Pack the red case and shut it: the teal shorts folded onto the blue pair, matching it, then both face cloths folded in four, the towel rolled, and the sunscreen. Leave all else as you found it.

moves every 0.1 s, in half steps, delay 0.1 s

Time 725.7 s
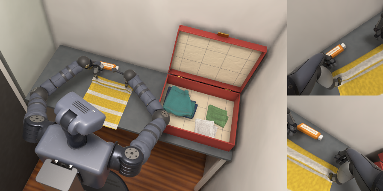C556 R500851508484598491530514594039t515520624i521574626m504574626r488575622l473576609e543804420 L452851523507598483470486406040t515481624i521426625m504426625r488425622l472424609e381817456

R502500506492500503500 L503500508492500503500
hold
R502500499500502500500
hold
Rt500504500i500495500m500495500r500496500l500496500 L498502501t500496500i500504500m500504500r500505500l500503500
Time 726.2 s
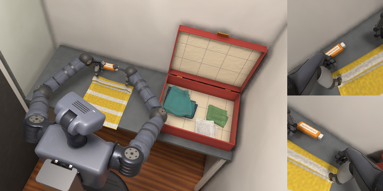C556 R501851508483598487530518594039t515520624i521574626m504574626r488575622l473576609e542803421 L452851524506598480470483406040t515481624i521426625m504426625r488425622l472424609e383816458

R502504503t500505500i500494500m500494500r500495500l500495500 L499506503t500495500i500505500m500505500l500504500
R503510505498500501500i500494500m500494500r500495500l500495500 L501510504498500501500t500495500i500505500m500505500r500505500l500504500
R503518508496500501500t500504500i500496500m500495500r500495500l500495500 L503518508496500501500t500496500i500505500m500505500r500505500l501505500
R504522509494500502500t500503501 L502522511494498502500t500497500
R503524508494500502500t500504499i500496499m500498499 L503524508t500499500i500501500m500501500l500503500
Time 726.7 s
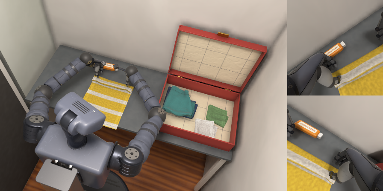C556 R501854510482597484530521593025t515526624i521566626m504566626r488567622l472569609e539804422 L452855526506597477471480407026t515474624i521433625m504433625r488433622l473430609e385816458

R503526505496500501500t500502500i500499500e491500504 L501524504497500502500t500491498i500505499m500502499
R499526503 L501526502496500501500t500499500i500502500m500501500
R499524503498500501500 L501524502t500494499i500504499m500502500
R500520500 L500520500498500501500t500503501i500498500m500500501
R500514500498500501500 L500516500t500502501
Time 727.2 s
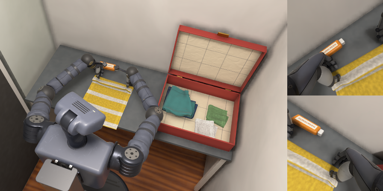C556 R501861511481596481530524592023t515528624i521565626m504565625r488567622l472568609e536805423 L452861526505596474471477407018t515469624i521437625m504435625r488434622l472431609e388817458

R500508500 Lm500499500
R500502500
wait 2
Rt500505500i500494500m500496501r500495500l500495500 Lt500495500i500504500m500505500r500505500l500506500
hold
Rt500505500i500494500m500496500r500495500l500495500 Lt500495500m500505500r500506500l500506500
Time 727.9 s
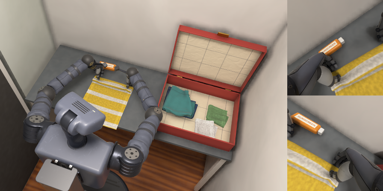C556 R502862511481596481530524592018t515530624i521563626m504564625r488564622l472566609e536806423 L452862526505596474471476407018t515470625i521436625m504437625r488436622l472435610e388818458

Rt500505500i500494500m500494500r500495500l500495500 Lt500495500i500504500m500505500r500506500l501506500
Rt500505500i500494500r500495500l500495500 Lt500495500m500505500r500505500l500506500
Rt500505500i500493500m500495500r500495500l500495500 Lt500495500i500504500m500505500r500506500l500506500
Rt500505500i500493500m500494500r500495500l500495500 Lt500494500i500504501m500506500r500506500l500506500
Rt500505500i500493499m500494500r500495500l500495500 Lt500494499i500504500m500506499r500506500l500506500
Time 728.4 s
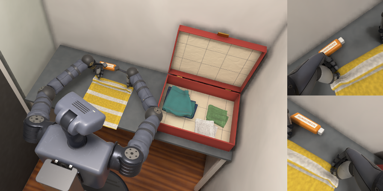C556 R502862511481596481530524592003t515537625i521554626m504556626r488557622l472558609e536806423 L452862526505596474471476407005t515463625i521442625m504444626r488445622l472444610e388818458

Rt500505500i500494498m500494500r500495500l500495500 Lt500494500i500506500m500506500r500506500l501506500
Rt500506500m500494500r500495500l501495500 Lt500493499i500506499m500506499r500505499
Rt500507499m500495499r500495500l501495500 Li500506500m500506500
Ri500499500m500499499r500496500 Lt500494499i500506499
Rt501515494i499491497m500496497 Lt500495500m500501500
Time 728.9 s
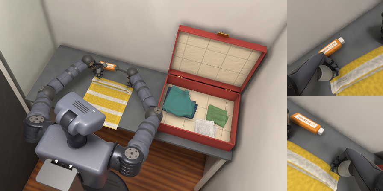C556 R502862511481596481530524592000t515541626i522551626m504548626r488549622l473550609e536806423 L452862526505596474471476407000t515458625i522447626m504452626r488453621l473451610e388818458

Rt503526488i498485494m500493496 Lt501486495i499508497m501504497
Rt504533482i497480491m501490495 Lt503472488i498516493m501508495
Lt504463481i497521490m501510494
Rt505529484 Lt504466483i495520491
Lt503474486i494515493
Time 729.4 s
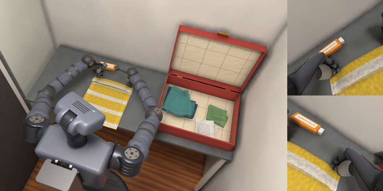C556 R502862511481596481530524592000t514547623i522550626m505549626r488547622l473549609e536806423 L452862526505596474471476407000t516447622i524451625m506454625r488453621l473451610e388818458

Ri497481491 Li495519491
hold
hold
Lt502475486
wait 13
R501496502502500499500t505527486i497481491l499501500 L499496503t502477487i495519491m499508495r500500501l499500500
R501490504503500498500t503513493i499492496m499499497r499507500l499506501 L501490504503500498500t500492495i496509496m498499499r499493501l498493501
R501484504506500498500t501490500i500508499m499509500r500513500l498514501 L502484503506502498500t498516501i498495499m498488500r499482502l498483501
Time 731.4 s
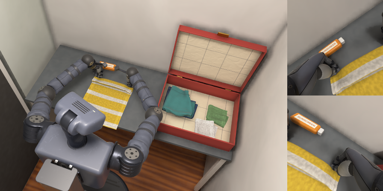C556 R502861511482597482530523593000t515547623i523551626m505549625r488549622l472551609e536805423 L452861527505597475471477407000t516446622i524449626m506453625r487451622l472449610e388817458

R499482503508500497500t500479502i499516500m499518500r499523502l500520500 L502482503506502498500t499526503i498484500m499480501r499480501l500483500
R500486500508500497500t501479502i500511499m500514500r500515500 L501486502508500497500t501524503i499483500m500481502r501488499l501485499
R502490499508500497500t500485501i499511500m500512500l501508499 L500490500508500497500t501524505i499488501m500484503r501493498
R499496496508500497500r501502499l501503499 L498494497508500497500t500513501i499494500m499493501r501497499l501496499
R498498494508500497500 L498496494508500497500
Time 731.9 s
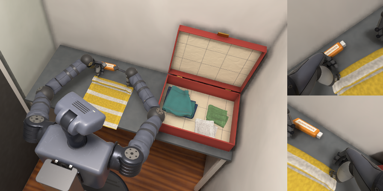C556 R502858512484598489530515594027t515526624i521567625m504568625r487568622l472570609e539805422 L453858527507598482470485406022t515471624i521434625m504433625r488431621l472429610e385818457

R496498491507500500500 L496500491508500497500m500498500
R495498489507500500500 L498498489508500497500
R497500488506500498500 L498500489e480500494
R499500491503500498500 L497498492503500498500t500501500e483498497
R498500497502500499500
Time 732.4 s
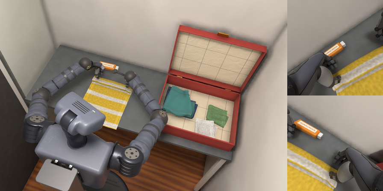C556 R501857509486599495531509595029t515525624i521568625m504569625r488569622l473571609e543807419 L452857525509599488470491405028t515475624i521431625m504431625r488431622l473429609e380819455

L499500498
hold
hold
R501508497502498499500 L501510497503500501500
R501516497 L501518497
R501520497502500499500 L501520497503500501500
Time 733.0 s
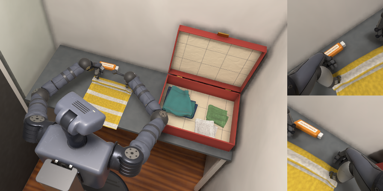C556 R501859509486599496530508595029t515525624i521569625m504569625r488569622l473571609e543808419 L452859525509599489470492405029t515475624i521431625m504431625r488431622l473429609e379820454

R499518498504500499500 L501518497504500499500
R499512498 L499512498
hold
Lt499501501
hold
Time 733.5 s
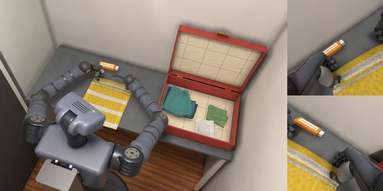C556 R501862509487599498530506595029t515525624i521569625m504569625r488569622l473571609e544810418 L452862524509599491470494405028t516475625i521431625m504431625r488431622l473429609e379822453

L500502500t498501501
L500504500t498501500
R500504500 L500506500
Rt500499501 Lt497501500
Lt497502500
R498504501 L500506500
R498506501t499499500
hold
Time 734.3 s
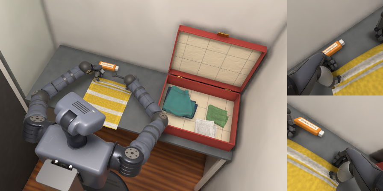C556 R501862509486599498530506595029t516525625i521569625m504569625r488569622l473571609e543810418 L452862524510599491470494405028t515475624i521431625m504431625r488431622l473429609e379822453

L498508501
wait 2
Rt499503500i500497500m500496500r500495500l500496500 Lt498497500i500505500m500504500r500504500l500504500
Rt499505500i500496500m500495500r500494500l500495500 Lt499495500m500505500r500505500l500505500
Ri500496500m500495500r500494500 Lt500495500i500505500m500505500r500505500l500505500
R501504502t500504500i500496500m500495500r500494500l500496500 Lt500494500i500506500m500505500r500505500l500505500
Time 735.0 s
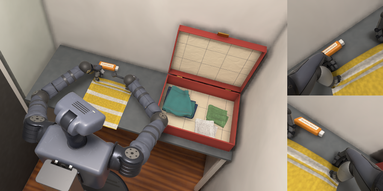C556 R500862508486599498530506595021t515529624i521565625m504564625r488564622l472567609e543810418 L452862524510599491470494405022t516473625i521436626m504436625r488435622l472433609e379822453

Rt500504500i500496500m500495500r500494500l500496500 Lt499495500i500505500m500505500r500505500l500505500
Rt500505500i500496500m500495500r500494500l500496500 Lt499495500i500506500m500505500r500505500l500505500
Rt499505500i500496500m500495500r500494499l500496500 Lt499493499i500506500m500505500r500505500l500505500
Rt499506500i500496500m500495500r500494499l500496500 Lt499492499i500506500m500505500r500505500l500505500
R501506502t499506499i500496500m500495500r500494500l500496500 Li500507500m500505500r500505500l500505500
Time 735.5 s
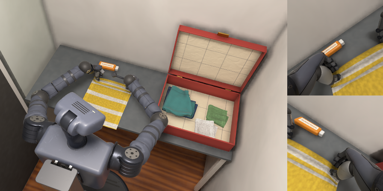C556 R500862509486599498530506595010t516533625i521559625m504557625r488555622l472560609e543810418 L452862524509599491470494405010t516468625i521444626m504442626r488443622l472441609e379822453

Rt499507499i500495500m500495500r500495500l500496500 L500508500t499498499i500507499m500506499r500505500l500505500
Rt500508499i500495500m500495500r500495500l500496500 Li500508498m500507499r500505500l500505500
Ri500494500m500494500r500495499l500496500 Lm500507499r500505500l500505500
R501506502t500507499i500494499m500494499l500495500 Li500503499m500507499r500505500l500505500
R501506502t499507499i500493499l500495500 Lt500491498i499505498m500503498
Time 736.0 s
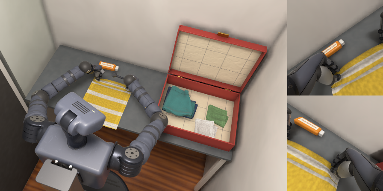C556 R501862509486599498530506595000t516540625i521552626m504550626r488547621l472554609e543810418 L452862524510599491470494405006t515470625i522450625m504448627r488451622l472449609e379822453

Rt499506500i500494499m500496499l501495500 Lt501479493i498511495m501506496
Rt500506499 Lt503467487i497517492m501509494
Rt500508497m500497498 Lt503466485i498515492m501511494
R502508499t502521492i498489496m500493497
Rt504532485i497484493m501490495 Li498513493
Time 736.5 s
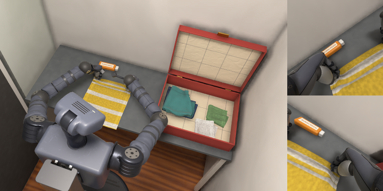C556 R500862509486599498530506595000t514542625i521549625m504548626r488547621l473549609e543810418 L452862524510599491470494405000t514462623i521456623m504447626r488453622l472451609e379822453

Rt505535482i497482491m501490494 Lm500512494
Rt505533483 Lt505470486
Lm501513494
R498506501m498491495
hold
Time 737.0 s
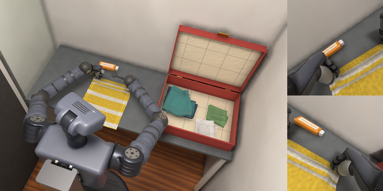C556 R501863509487599498530506595000t516546624i523551626m507547625r488547621l473549609e543810418 L452862524510599491470495405000t513460623i521455624m501448626r488453622l472451609e379822453

L498510501
hold
R501508502
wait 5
R498502501t502525487i496485493m498494496r499504501l498503501 L496506501t505476490i499510495m503508496r499497501l499497501
R498498501t500501498i498502500m497509501r498516503l498513503 L496502501t503497498i501490502m502493499r498487502l497485503
R501492502t499472501i499524501m499529502r499532502l497529503 L496496501t502523502i502466503m502473500r498471501l500473502
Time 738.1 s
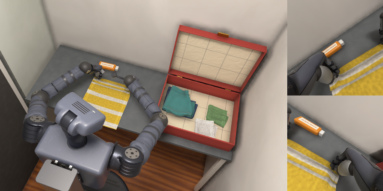C556 R500862509487599498530506595000t516546624i524552626m506549625r487552622l471553610e543810418 L452862524510599491469494405000t513460623i520453624m502446627r487448623l470446611e379822453

R501484502t499462501i499531500m499537501r500531500l502531500 L496490501t502530502i501464502m500466500r500465499l502469499
R501482502t499461500i499529499m499528499r501519498l502524497 L497486502t501537501i500468500m502473498r501475498l502476498
R500484500t500479499i498516498m498514498r501510498 L498484501t500522499i499484498m502487498r502488498l501488498
R500486500t500493499m499506499r501507499l500508498 L500488500t500507499i500494499m501497499r501495499l501494499
R499490498m500503500l500507498 L502490499l501497499
